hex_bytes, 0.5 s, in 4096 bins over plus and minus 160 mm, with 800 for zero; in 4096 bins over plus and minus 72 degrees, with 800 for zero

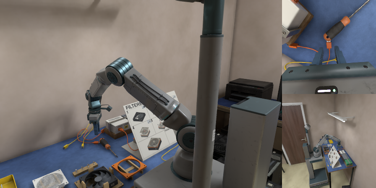R -275 530 1042, 1 100 -1, -1 -1 -100, 32. Base. Camera 612, -1 28 96, 100 3 0

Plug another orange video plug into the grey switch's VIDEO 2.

7547F19FA7FC73C815B65800800800
